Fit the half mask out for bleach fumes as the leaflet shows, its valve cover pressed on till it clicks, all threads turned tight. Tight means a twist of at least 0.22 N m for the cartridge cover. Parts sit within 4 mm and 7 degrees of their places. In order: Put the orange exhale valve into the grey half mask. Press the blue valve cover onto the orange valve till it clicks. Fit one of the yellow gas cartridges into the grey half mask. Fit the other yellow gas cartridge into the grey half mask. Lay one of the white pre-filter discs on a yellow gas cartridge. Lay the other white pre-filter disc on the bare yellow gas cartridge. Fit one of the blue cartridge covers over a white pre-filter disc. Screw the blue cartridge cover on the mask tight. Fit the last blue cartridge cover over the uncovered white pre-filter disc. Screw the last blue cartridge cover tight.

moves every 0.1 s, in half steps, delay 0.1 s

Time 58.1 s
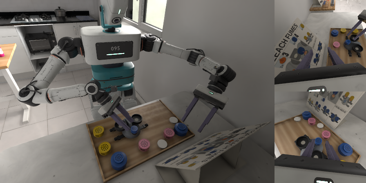C537 R500647369567570476467500406046e381613382 L567620348448569450431500572067e599587455

R392512505502492505500e393434550
R392512505502494505500e401428561
R393512507503494504500
R402514506501494503500
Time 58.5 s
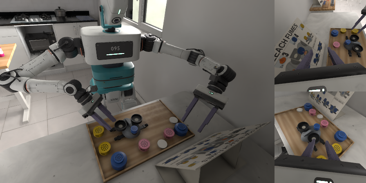C537 R476649370566572480472500404046e357599394 L567619348448569450431500572067e599587455

R419518503501496503500
R447520502501496503500
R475522501501498503500
R494518499
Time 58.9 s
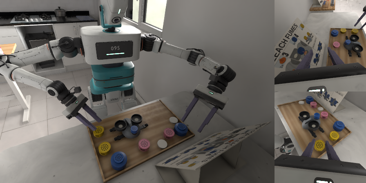C537 R459653371566573483475500403046e345586406 L567620348448569450431500572067e599587455

R500508500
hold
hold
hold
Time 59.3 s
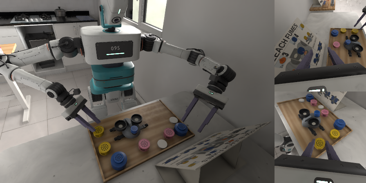C537 R458655371565574483475500403046e345587406 L567620348448569450431500572067e599587455

R504506500500500500527
R508514497
R513526497
R515532497
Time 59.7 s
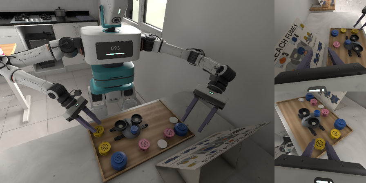C537 R459657371565574483475500403046e346588405 L567620348448569450431500572067e599587455

R513528497
R507520499
hold
hold
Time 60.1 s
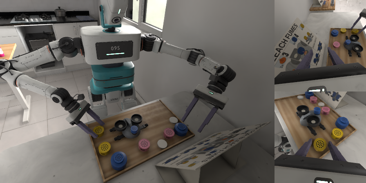C537 R462662371565574483475500403073e348593403 L567620348448569450431500572067e599587455

hold
hold
R500500500500500500460
R500500500500500500460
R500500500500500500460
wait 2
R500500500500500500460
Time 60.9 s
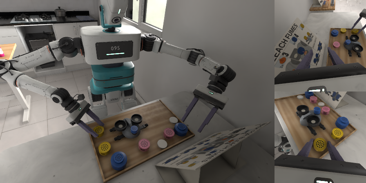C537 R462662371565574483475500403057e348593403 L567620348448569450431500572067e599587455

R500498500500500500490
R500490500500500500490
R500478500500500500490
R504456500
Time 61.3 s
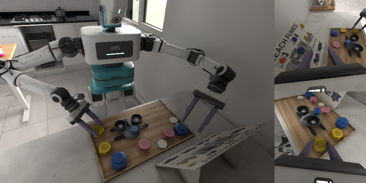C537 R462661371565574483475500403057e348593403 L567620348448569450431500572067e599587455

R515436501500498500500
R537432508500496500500
R560438511500494500500
R579456514500492500500e558534436
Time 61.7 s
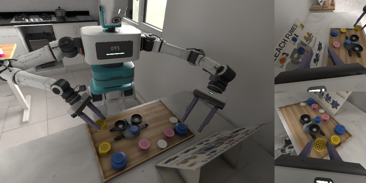C537 R467648372565574485477500403057e349591401 L567620348448569450431500572067e599587455

R588474516500490500500e574542430
R588486516499490497500e580544440
R579494514499492497500e577536452
R552506509
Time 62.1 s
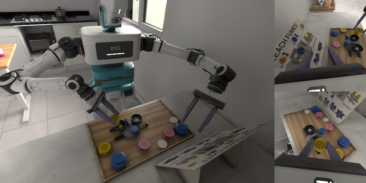C537 R486643375567574489484500401057e364600387 L567620348448569450431500572067e599587455

R525514504500498500500
R508518502
R502516501
R500510500
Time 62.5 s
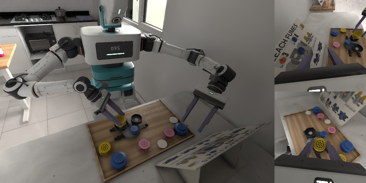C537 R491646376567574490486500401057e372604383 L567619348448569450431500572067e599587455

hold
hold
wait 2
R500508500
R499514502
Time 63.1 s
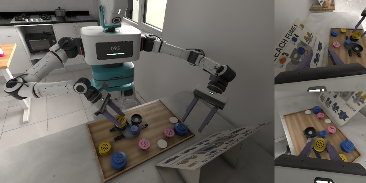C537 R491647376567574490486500401057e372605383 L567620348448569450431500572067e599587455

R499518502
R500520500
R501520498
R500516500
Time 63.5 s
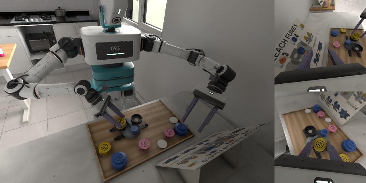C537 R491650376567574490486500401057e371607384 L567620348448569450431500572067e599587455

R500508500
hold
hold
R500502500500500500516
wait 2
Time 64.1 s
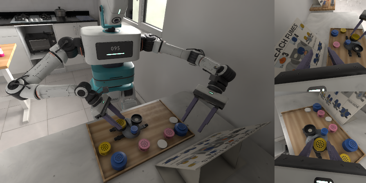C537 R491652376567574490486500401057e371608385 L567620348448569450431500572067e599587455

hold
R500500500
hold
R500492500
R498480499
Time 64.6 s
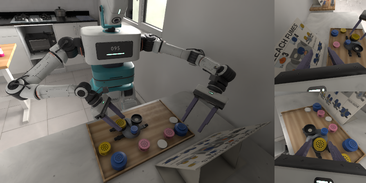C537 R491653376567574490486500401073e371608385 L567620348448569450431500572067e599587455

R489468486500504500500
R475460462498512499500
R460468439499518497500
R447488421499524497500
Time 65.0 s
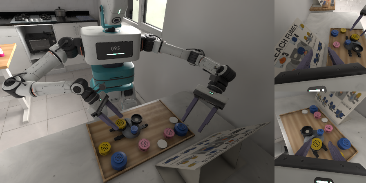C537 R487645371566573486480500402073e369604385 L567620348448569450431500572067e599587455

R439504410499528497500
R436512411499528497500
R446522425499522497500
R465540450498516499500
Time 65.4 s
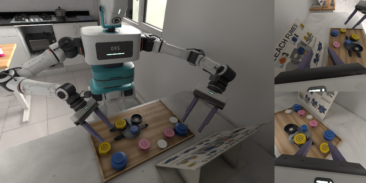C537 R474646352564572473461500408073e360599391 L567620348448569450431500572067e599587455

R482546475
R493534492500504500500e498504504
R499518497
hold
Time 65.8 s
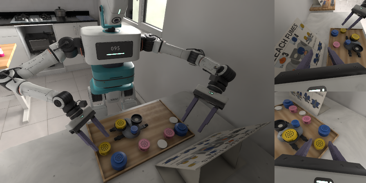C537 R471654347563572469456500410073e358600393 L567620348448569450431500572067e599587455

hold
hold
R504506500
R508514497
R512526495
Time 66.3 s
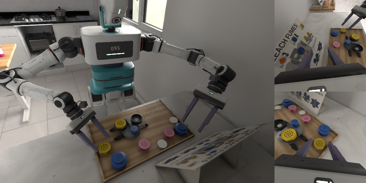C537 R471655347562572469456500410073e359601393 L567620348448569450431500572067e599587455

R514532494
R512528495
R507520495
hold
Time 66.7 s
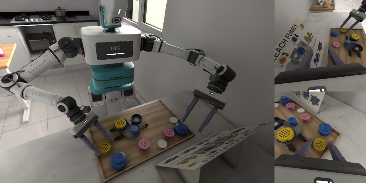C537 R474661345562572469456500410073e361605392 L567620348448569450431500572067e599587455

hold
R499500502
hold
R500500500
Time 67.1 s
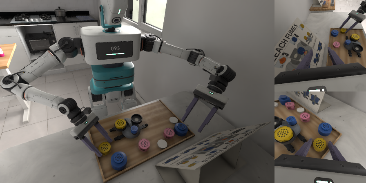C537 R474662345562572469456500410073e362605392 L567620348448569450431500572067e599587455

hold
R500500500500500500460
R500500500500500500460
R500500500500500500460
R500500500500500500460
R500500500500500500490
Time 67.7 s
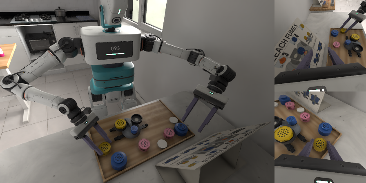C537 R474663345562572469456500410057e362605392 L567620348448569450431500572067e599587455

R500500500500500500490
R500492500500500500490
R500480500
R504460502500498500500
R509438509500496500500
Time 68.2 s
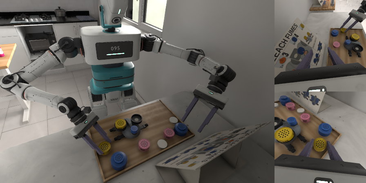C537 R474661345562572469456500410057e362605392 L567620348448569450431500572067e599587455

R520424522500494500500
R534422538500490500500
R550434555500484500500e526490471
R563458569500480500500e537502467
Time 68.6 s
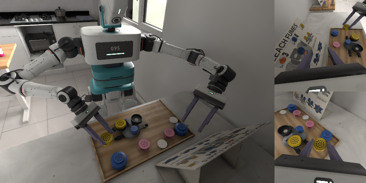C537 R479645350564572472460500408057e363601389 L567620348448569450431500572067e599587455

R570480577501478498500e551512468
R571496580501478498500
R570506582500478500500
R570508582500478500500
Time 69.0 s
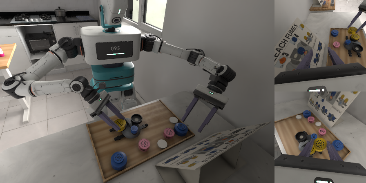C537 R493640366568572483475500403057e373603381 L567620348448569450431500572067e599587455

R570508579500478500500
R567508575501480498500
R552512561501484498500
R532516539500490500500
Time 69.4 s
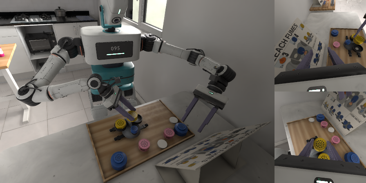C537 R509642384569572494491500400057e389610377 L567620348448569450431500572067e599587455

R515520519500494500500
R505518507
R501514503
R500508500
